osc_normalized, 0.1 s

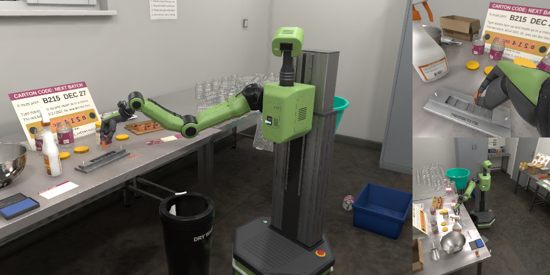R 702 -466 97, 43 14 -89, 32 -95 0, 3, tips 14 35 124, 16 61 126, 6 45 63, -10 43 56. Base. Camera 1264 947 614, -59 -73 -33, -78 63 -1

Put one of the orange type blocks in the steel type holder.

[-0.010, 0.007, -0.027, 0.014, -0.014, -0.021, 1.00, 0.000, 0.000, 0.000, 0.000, 0.000, 0.000, 0.000, 0.000, 0.000, 0.000, 0.000, 0.000, 0.000, 0.000, 0.000]
